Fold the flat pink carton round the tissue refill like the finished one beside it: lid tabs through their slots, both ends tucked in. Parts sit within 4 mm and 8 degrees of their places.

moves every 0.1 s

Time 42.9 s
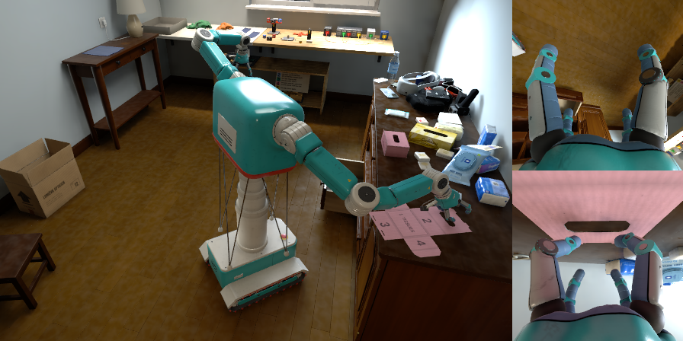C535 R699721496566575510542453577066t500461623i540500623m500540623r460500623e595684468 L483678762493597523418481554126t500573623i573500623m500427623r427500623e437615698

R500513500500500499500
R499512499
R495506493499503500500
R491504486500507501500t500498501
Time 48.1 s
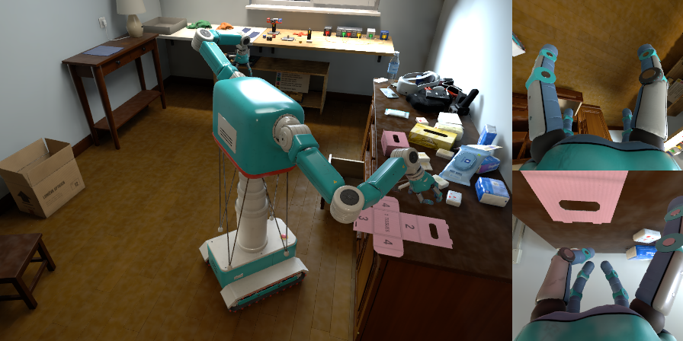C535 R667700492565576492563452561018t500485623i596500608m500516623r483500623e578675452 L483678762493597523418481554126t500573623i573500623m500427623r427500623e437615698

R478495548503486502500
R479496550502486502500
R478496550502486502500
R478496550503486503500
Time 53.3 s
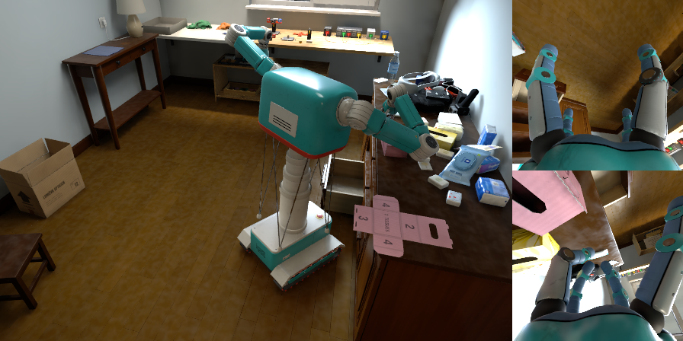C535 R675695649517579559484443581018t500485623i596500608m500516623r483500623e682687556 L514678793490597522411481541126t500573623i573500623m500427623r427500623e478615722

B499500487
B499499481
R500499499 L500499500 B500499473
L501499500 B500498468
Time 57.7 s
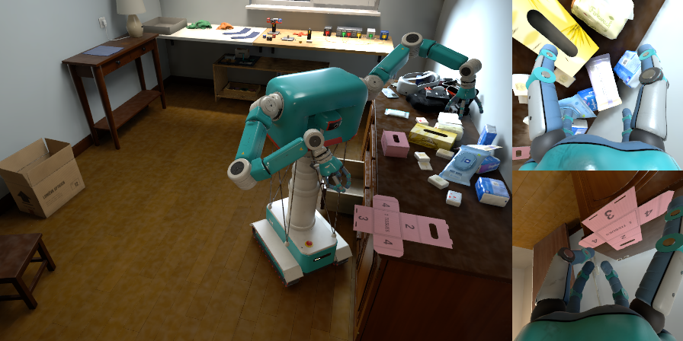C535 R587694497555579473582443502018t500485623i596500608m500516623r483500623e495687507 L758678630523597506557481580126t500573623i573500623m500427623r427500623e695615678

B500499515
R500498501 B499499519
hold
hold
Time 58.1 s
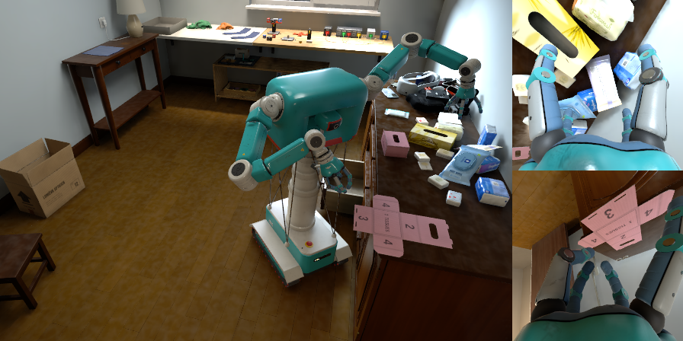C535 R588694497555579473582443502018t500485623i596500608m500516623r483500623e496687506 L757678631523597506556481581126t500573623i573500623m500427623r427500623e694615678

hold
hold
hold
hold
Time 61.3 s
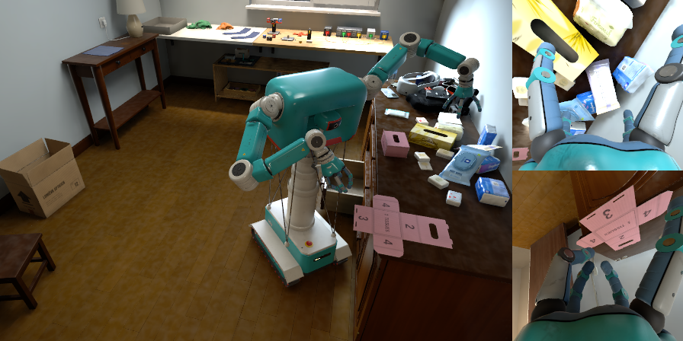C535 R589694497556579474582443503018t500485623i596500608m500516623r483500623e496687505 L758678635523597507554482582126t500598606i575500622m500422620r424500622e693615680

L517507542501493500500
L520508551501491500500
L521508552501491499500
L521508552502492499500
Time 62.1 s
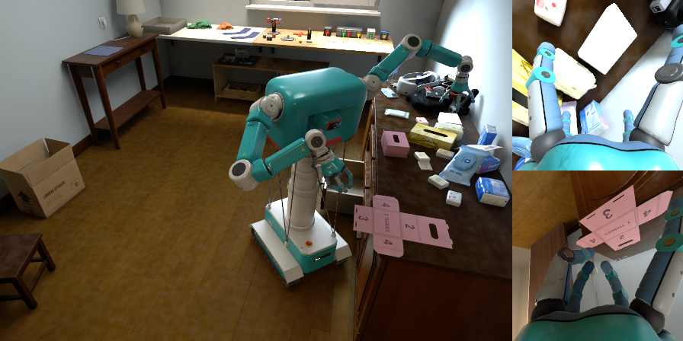C535 R589694497556579474582443503018t500485623i596500608m500516623r483500623e496687505 L775688678521597515532479592126t500598605i575500622m500422620r424500622e694617681

L516517539501494500500
L515521535501494500500
L514523533502494500500
L513523532501494500500
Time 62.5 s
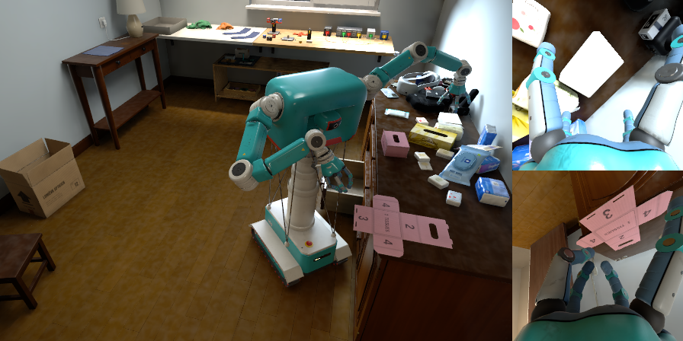C535 R589694497556579474582443503018t500485623i596500608m500516623r483500623e496687505 L781698693519597518523477595126t500598605i575500622m500422620r424500622e701624676

L512520529501495499500
L507511517
L502503506
hold
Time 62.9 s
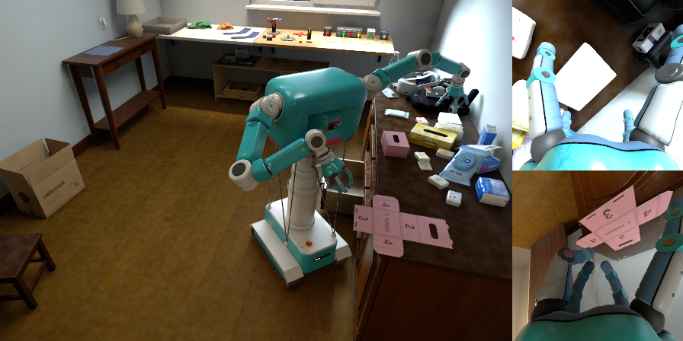C535 R589694497556579474582443503018t500485623i596500608m500516623r483500623e496687505 L784702699519596520520477595126t500598605i575500622m500422620r424500622e706630672

hold
L500507492499501500500
L500515485497501501500
L500519482497501501500
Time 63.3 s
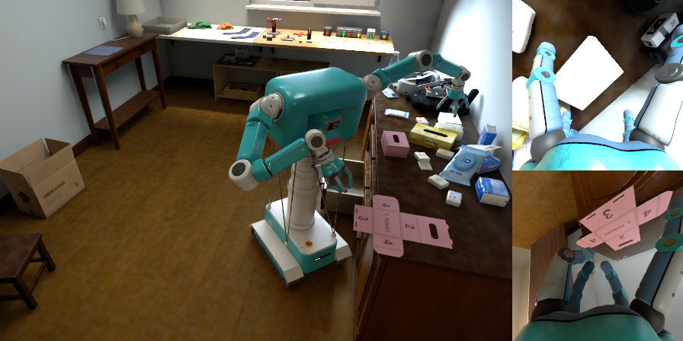C535 R589694497556579474582443503018t500485623i596500608m500516623r483500623e496687505 L784707695518597517521479595126t500598605i575500622m500422620r424500622e707631671

L500519484497502501500
L500519488
L500518493498501500500
L500518496
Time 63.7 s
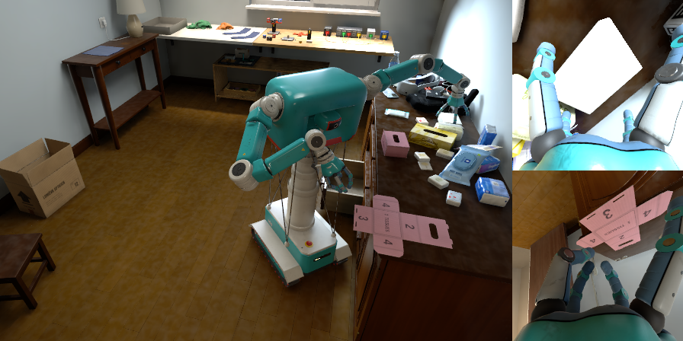C535 R589694497556579474582443503018t500485623i596500608m500516623r483500623e496687505 L784715690518597513523482596126t500598605i575500622m500422620r424500622e709634668

L500518499
L500518500
L500516501
L500510500
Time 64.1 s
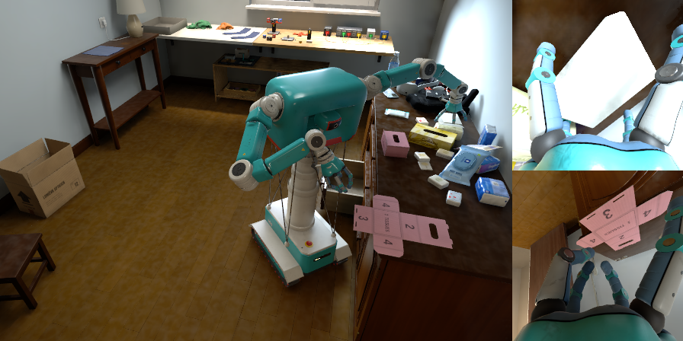C535 R589694497556579474582443503018t500485623i596500608m500516623r483500623e496687505 L784723690518597513523483596126t500598605i575500622m500421620r424500622e711639666

hold
L500499500
hold
hold
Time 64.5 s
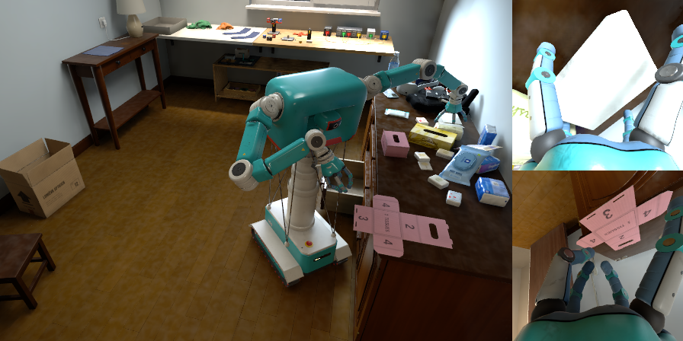C535 R589694497556579474582443503018t500485623i596500608m500516623r483500623e496687505 L784723690518597513523482596126t500598605i575500622m500421620r424500622e712640665

hold
Li500500499r503500501
Li496500502r508500503
Li490500504r510500504
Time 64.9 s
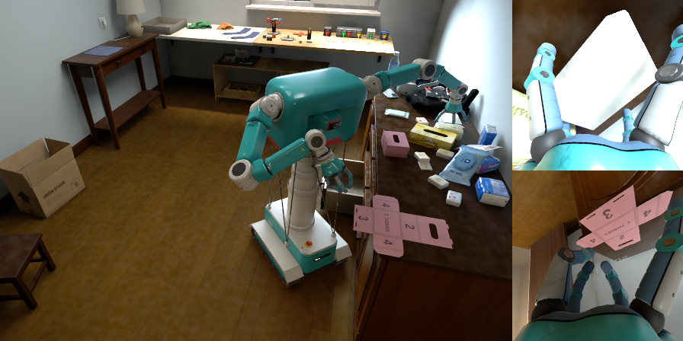C535 R589694497556579474582443503018t500485623i596500608m500516623r483500623e496687505 L784723690518597513523482596126t500598605i574500623m500421620r429500623e712640665

Li490500504r510500504
Li489500504r511500503
Li489500503r511500503
Li489500503r511500502
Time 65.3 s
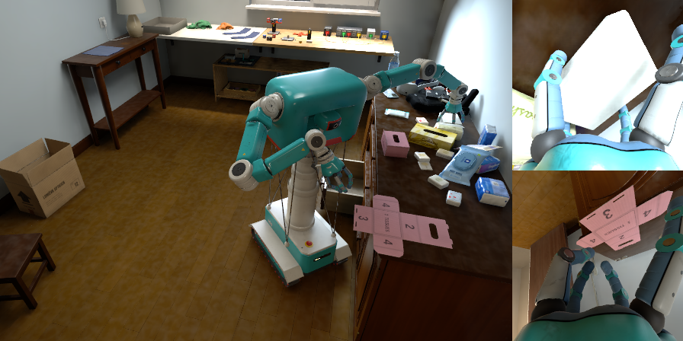C535 R589694497556579474582443503018t500485623i596500608m500516623r483500623e496687505 L784723690518597513523482596126t500598605i560500628m500421620r441500627e712640665

Li490500502r511500502
Li493500501r510500501
Li494500501r508500501
Li492500501r511500501
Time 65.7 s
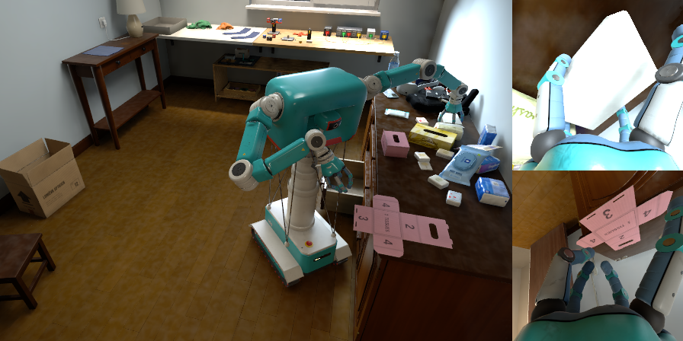C535 R589694497556579474582443503018t500485623i596500608m500516623r483500623e496687505 L784723690518597513523482596126t500598605i556500629m500421620r448500628e712640665

hold
L499497501
L499485501i491500501
L500471500
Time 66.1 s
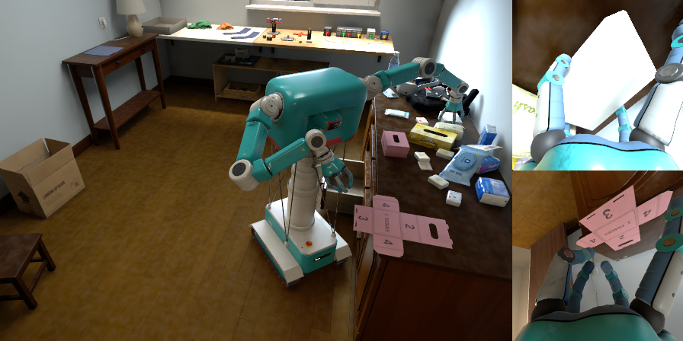C535 R589694497556579474582443503018t500485623i596500608m500516623r483500623e496687505 L784717690518597513523482596126t500598605i556500629m500421620r450500629e710636667

L499464500r507500500
L499464500
L496465496499501501500
L491467488
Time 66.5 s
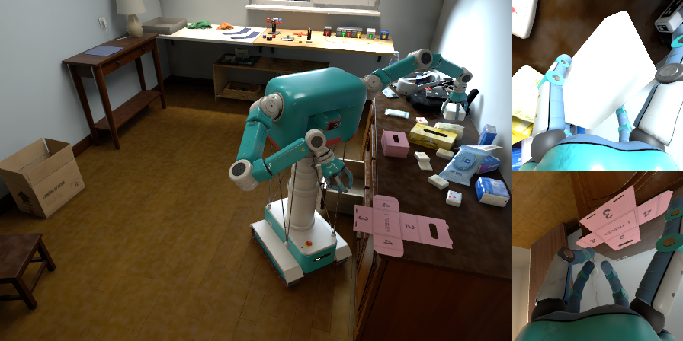C535 R589694497556579474582443503018t500485623i596500608m500516623r483500623e496687505 L783705688518598513524483596126t500598605i555500629m500421620r451500629e706630671

L483467475500503500500
L477468464500505500500
L474470457500506500500e477474514
L474475454500506500500
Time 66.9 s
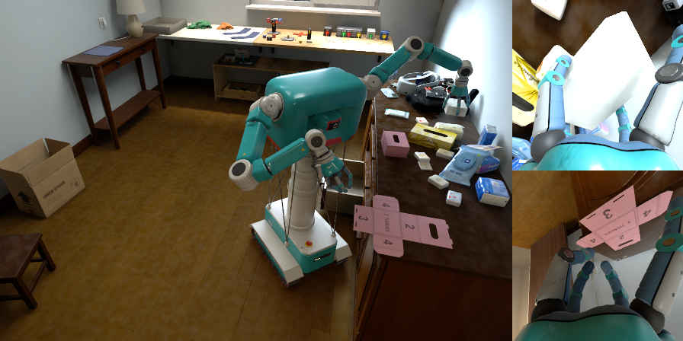C535 R589694497556579474582443503018t500485623i596500608m500516623r483500623e496687505 L773692672519597512531483594126t500598605i555500629m500421620r451500629e697619679

L475483449500506500500
L476489443499506500500
L477495440500507501500
L477498439500507501500
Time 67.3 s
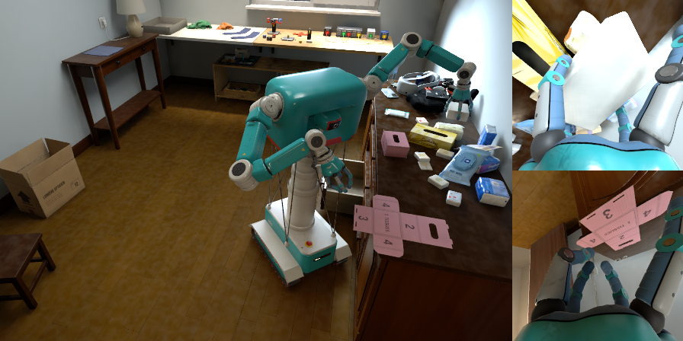C535 R589694497556579474582443503018t500485623i596500608m500516623r483500623e496687505 L763688647520597510540482590126t500598605i555500629m500421620r451500629e693615679

L477500438499506501500
L477499438499506500500
L477499438500507500500
L477499438500507500500
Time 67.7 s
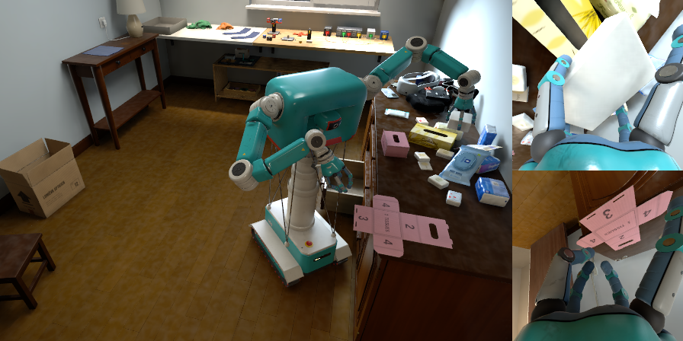C535 R589694497556579474582443503018t500485623i596500608m500516623r483500623e496687505 L753688621521597508548482586126t500598605i555500629m500421620r451500629e699618674

L477499439499506501500
L475499440499506501500
L471499442500506500500
L467499445500506500500
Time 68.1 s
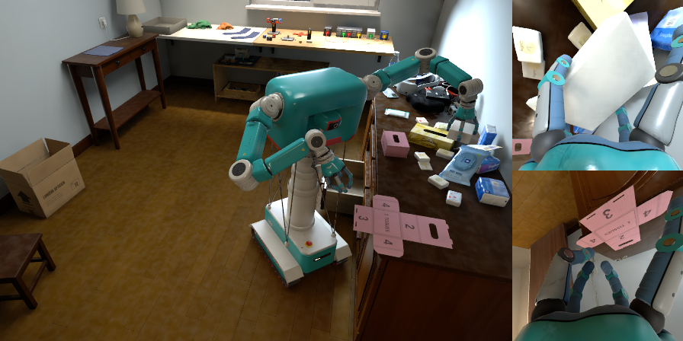C535 R589694497556579474582443503018t500485623i596500608m500516623r483500623e496687505 L742688595521597506556482581126t500598605i555500629m500421620r451500629e710628663

L462498448500506500500
L459498451499506500500e514518462
L455499453499506500500e511514458
L453499454500505500500e508512453
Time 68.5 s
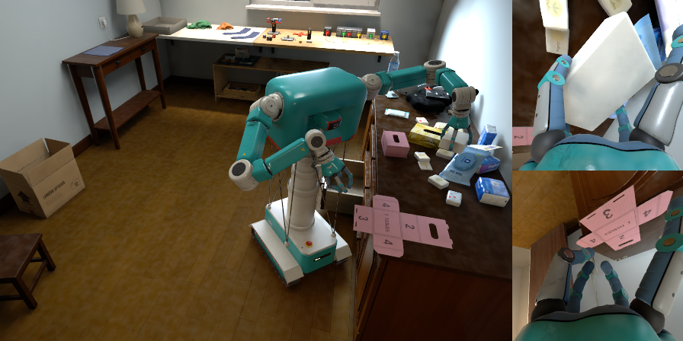C535 R589694497556579474582443503018t500485623i596500608m500516623r483500623e496687505 L724688573522597504563483576126t500598605i555500629m500421620r451500629e716637646

L452499455500505500500e505513449
L452499455500505501500
L452498455500505501500
L453499455500506500500
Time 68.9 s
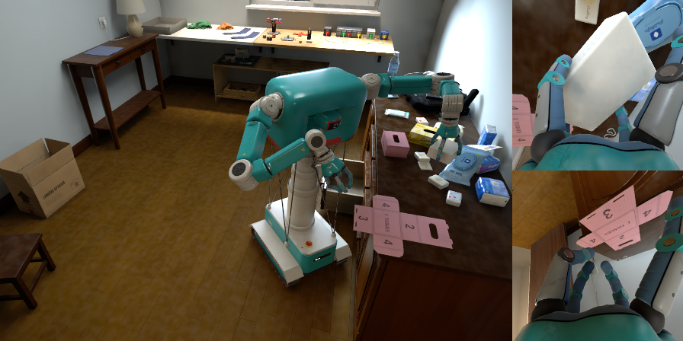C535 R589694497556579474582443503018t500485623i596500608m500516623r483500623e496687505 L703688553522598503568483571126t500598605i555500629m500421620r451500629e717642623

L453498455499506500500e486505444
L452498455499505500500e480495444
L451499456500505500500e475492445
L451500456500505500500e472496449
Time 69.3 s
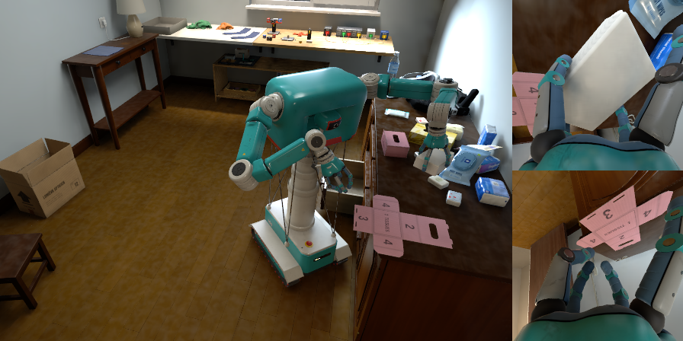C535 R589695497555579474582443503018t500485623i596500608m500516623r483500623e496687506 L683688533522597501574482565126t500598605i555500629m500421620r451500629e709642598

L451501459499506500500
L449503462499506500500
L448505465499507500500
L447507468500507500500
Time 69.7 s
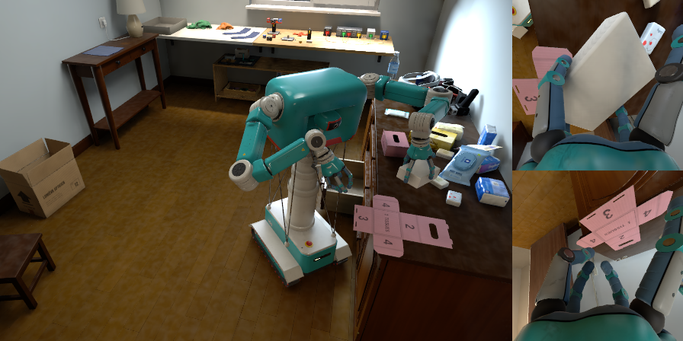C535 R589694497555579474582443503018t500485623i596500608m500516623r483500623e496687505 L661691517522597499580483558126t500598605i555500629m500421620r451500629e694643578

L446509471500507500500
L445511472499507500500
L444511473499508500500e451504472
L448510475499507500500e450501476
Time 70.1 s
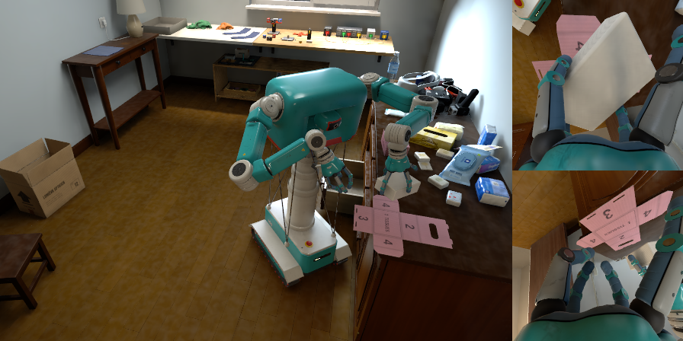C535 R589695497555579474582443503018t500485623i596500608m500516623r483500623e496687505 L637696504522597496586482549126t500598605i555500629m500421620r451500629e673646564

L467505485500505500500
L489501496
L500499501499500501500
hold
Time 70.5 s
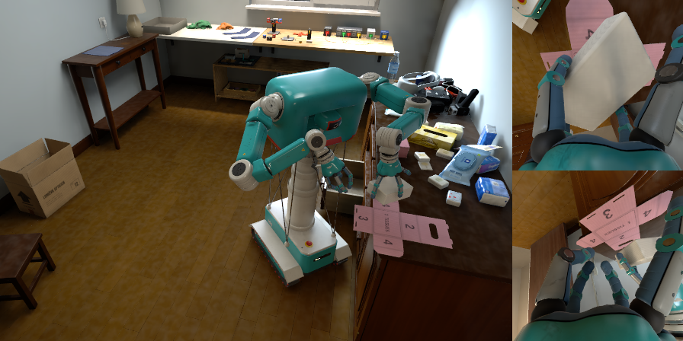C535 R589694497556579474582443503018t500485623i596500608m500516623r483500623e496687505 L631697502522598495587483547126t500598605i555500629m500421620r451500629e665646561

hold
hold
hold
hold
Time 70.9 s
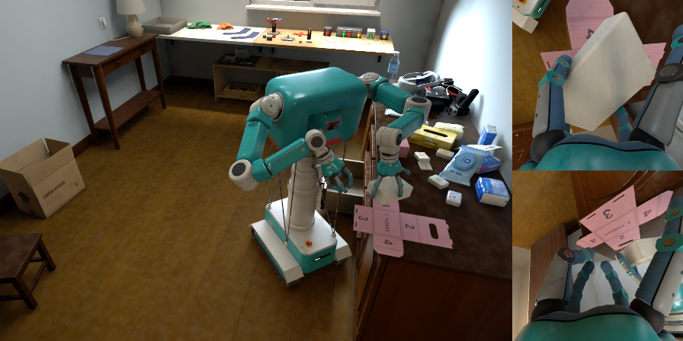C535 R589694497556579474582443503018t500485623i596500608m500516623r483500623e496687505 L631697502521598495587483547126t500598605i555500629m500421620r451500629e665646561

L500498501
hold
hold
hold
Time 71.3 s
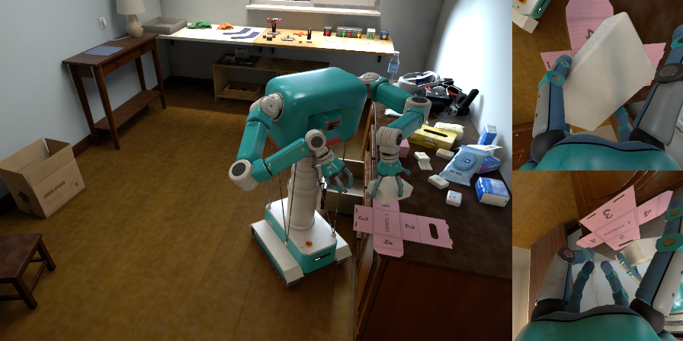C535 R589694497556579474582443503018t500485623i596500608m500516623r483500623e496687505 L632697502521598495587483547126t500598605i555500629m500421620r451500629e665646561

B495500500
B485500500
B475500500
B467500498
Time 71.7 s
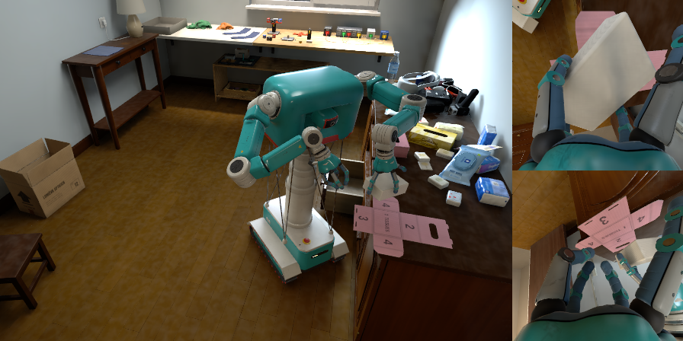C535 R585694504556579474582443504018t500485623i596500608m500516623r483500623e494687511 L628697509521598495587483547126t500598605i555500629m500421620r451500629e663646567

B458501498
B450501497
B443501498
B438501499
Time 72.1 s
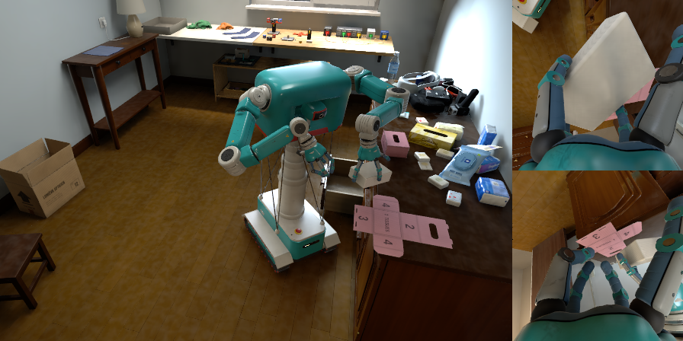C535 R575694524556579474582443504018t500485623i596500608m500516623r483500623e484687529 L618697529521598495587483547126t500598605i555500629m500421620r451500629e653646585

B434501499
B432501499
B431500500
B432500500
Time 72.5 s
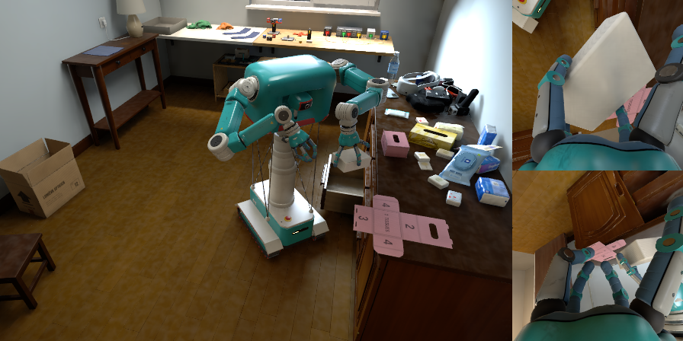C535 R561694551556579473582443503018t500485623i596500608m500516623r483500623e470687556 L604697555521598495587483547126t500598605i555500629m500421620r451500629e640646611

B435500500
B440500500
B446500500
B453500500
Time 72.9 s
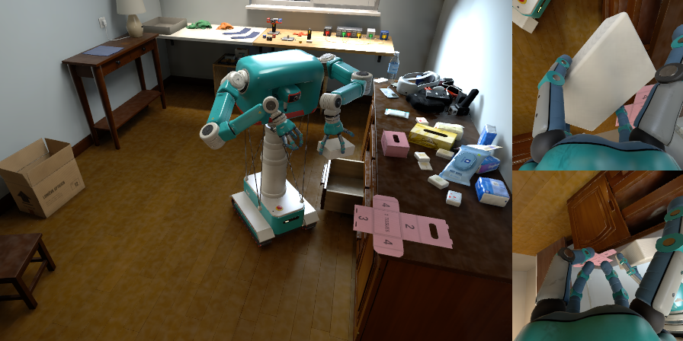C535 R550694573556579473582443503018t500485623i596500608m500516623r483500623e459687579 L593697577521598495587483547126t500598605i555500629m500421620r451500629e629646634

B461500500
B470500500
B480500500
L501499500501500500500
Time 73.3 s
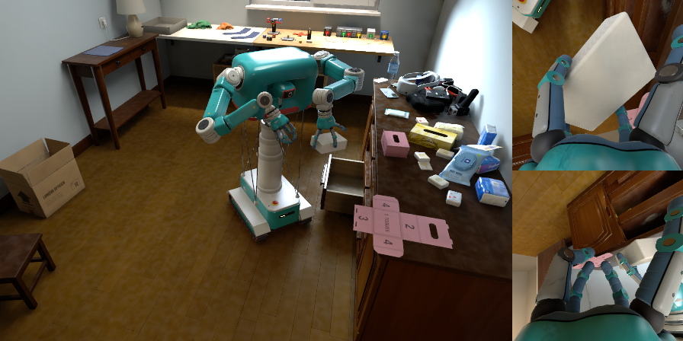C535 R545694583556579473582443503018t500485623i596500608m500516623r483500623e453687591 L588697588522598495587483547126t500598605i555500629m500421620r451500629e623646646

B500500497
B508500493
B515500486
B521499479
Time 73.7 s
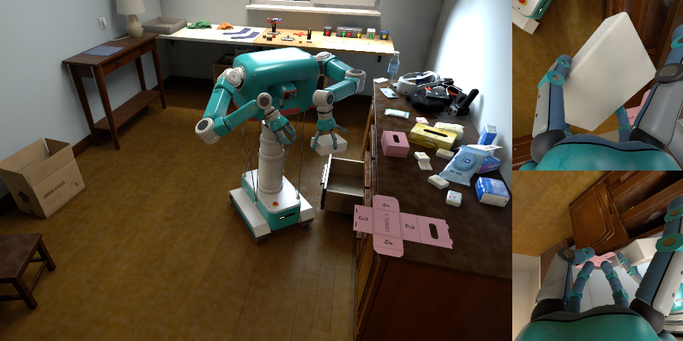C535 R544694579555579472582443501018t500485623i596500608m500516623r483500623e452687590 L587697582521598495588483544126t500598605i555500629m500421620r451500629e623646642

L499499500 B528498473
B534497470
B540496468
R499499500 L499499500 B546495464
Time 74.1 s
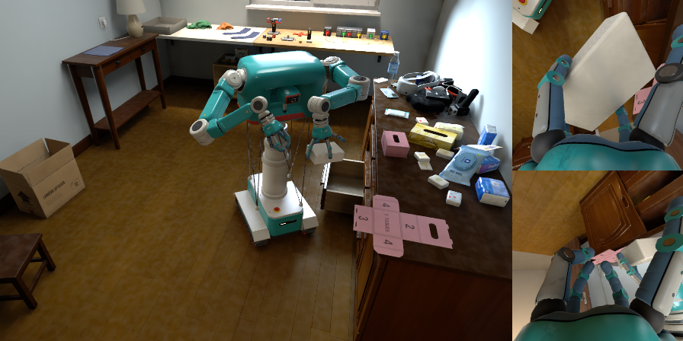C535 R536694564551579465582443491018t500485623i596500608m500516623r483500623e447687587 L579697562521598492593483533126t500598605i555500629m500421620r451500629e622646619

B551494464
B555493462
B559491462
B563490460
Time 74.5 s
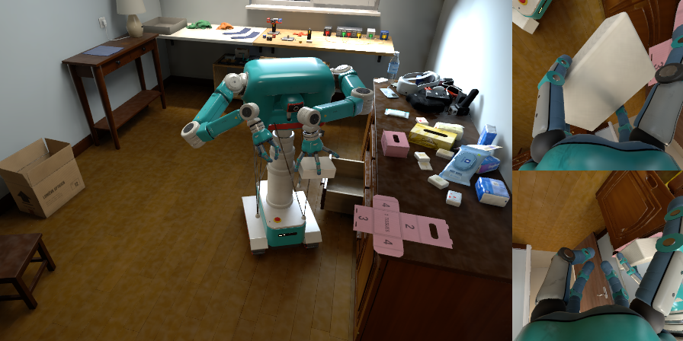C535 R522694542544579457579443477018t500485623i596500608m500516623r483500623e438687581 L564697533519598489597483516126t500598605i555500629m500421620r451500629e616646582

B566489457
B568487455
B570486454
B571484453
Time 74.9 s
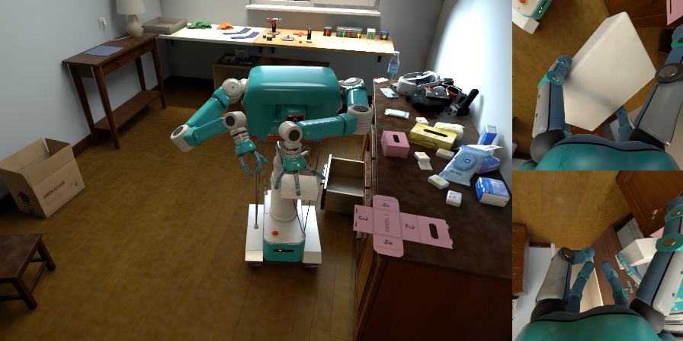C535 R503694518535579449573443462018t500485623i596500608m500516623r483500623e428687573 L542697501516598486598483497126t500598605i555500629m500421620r451500629e603646540

B572483451
L499498500 B572481452
B571479453
R499499500 B570478453
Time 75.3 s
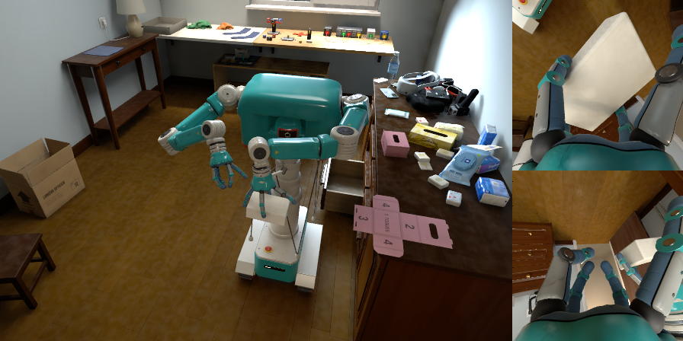C535 R477694498523579443563443447018t500485623i596500608m500516623r483500623e416687567 L512697472513598482596483476126t500598605i555500629m500421620r451500629e580646498

B569476455
B566475457
B564473460
B561472465
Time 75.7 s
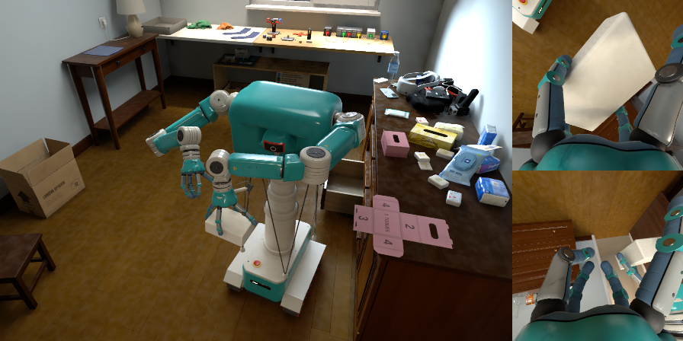C535 R451694484512579440552443436018t500485623i596500608m500516623r483500623e404687564 L480697452509598480589483458126t500598605i555500629m500421620r451500629e551646463

B558471468
B554469472
B551468477
B548467482
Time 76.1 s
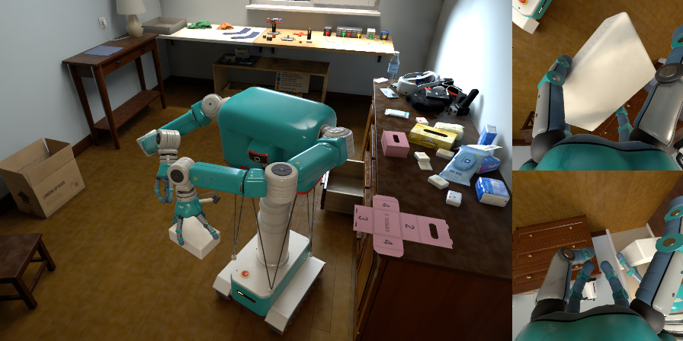C535 R430694477503579439542443429018t500485623i596500608m500516623r483500623e394687563 L454697441507598479582483445126t500598605i555500629m500421620r451500629e524646441

L501498501 B543467487
B537466492
B531465499
R502498501 B525464505
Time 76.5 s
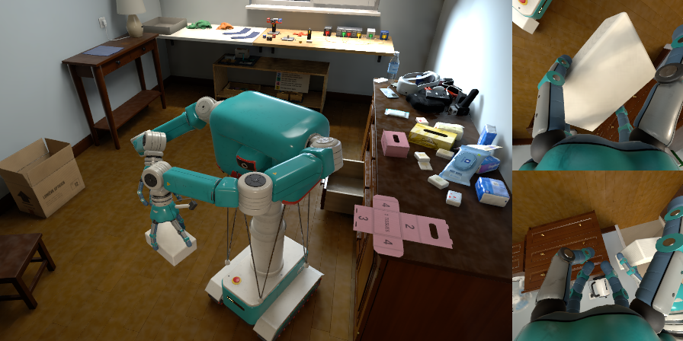C535 R416694474498579439536443426018t500485623i596500608m500516623r483500623e388687563 L438697436505598479577483439126t500598605i555500629m500421620r451500629e507646429

L502498501 B518464511
B511463516
hold
hold
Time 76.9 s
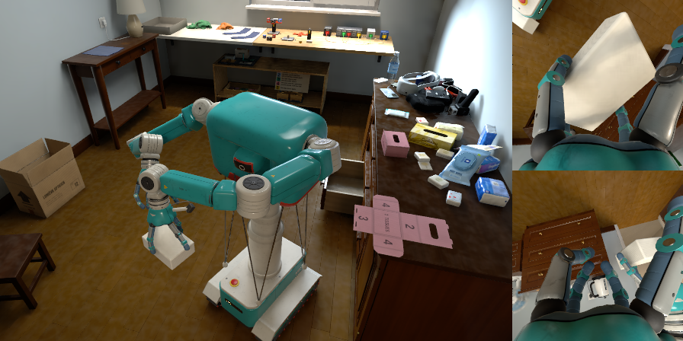C535 R416694469499579438538443427018t500485623i596500608m500516623r483500623e385687558 L439697432505598479579483441126t500598605i555500629m500421620r451500629e505646426

hold
hold
L500498501
hold
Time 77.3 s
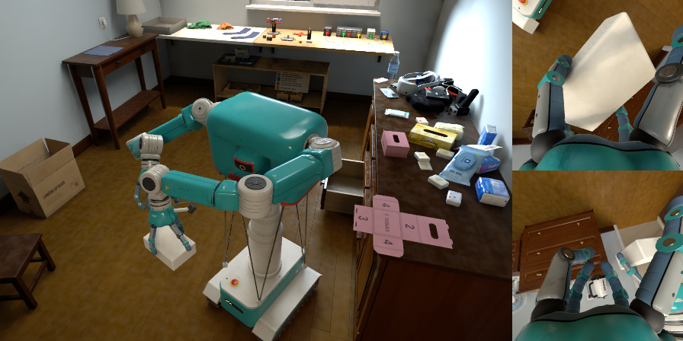C535 R416694469499579439538443427018t500485623i596500608m500516623r483500623e385687557 L439697432505598479579483441126t500598605i555500629m500421620r451500629e506646426

hold
hold
hold
B500500500
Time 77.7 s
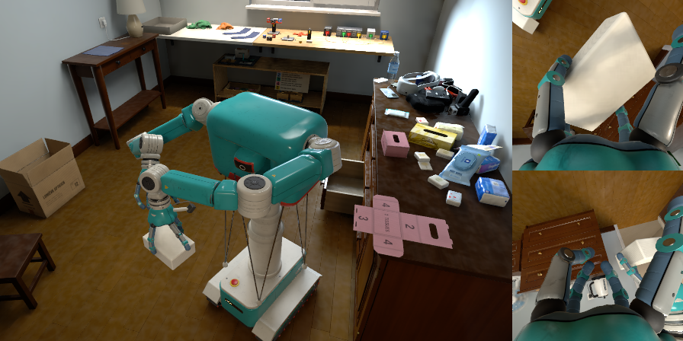C535 R416694470499579439537443427018t500485623i596500608m500516623r483500623e385687558 L438697432505598479578483440126t500598605i555500629m500421620r451500629e506646426

B500500502
B502500509
B503499519
B502500523
